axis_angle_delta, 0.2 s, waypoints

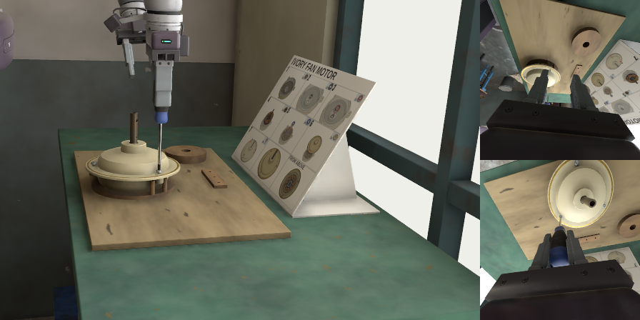R 407 -65 1023, 0 1 -100, 4 100 1, 27. L 418 233 1029, 8 -44 -89, 100 0 9, 42. Base. Camera 199 -1208 1238, 29 92 -27, 96 -29 6

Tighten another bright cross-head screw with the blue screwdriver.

right position: -0.2 0.0 -0.3; rotation: 0.00 0.00 -1.00 28.5; gripper: 0.0
left position: 0.0 0.0 0.0
